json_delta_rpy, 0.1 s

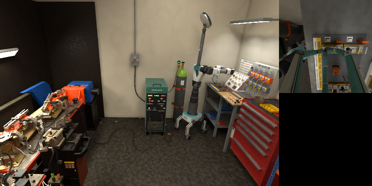R 527 32 914, 0 1 -100, 53 -85 0, 11, tips 0 -13 199, 10 5 199, -11 6 199. Base. Camera -2081 -1893 1830, 43 83 -36, 89 -46 0

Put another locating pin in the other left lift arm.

{"arm": {"position": {"x": 0.2, "y": 0.4, "z": -2.0}, "grip": 0.00}}
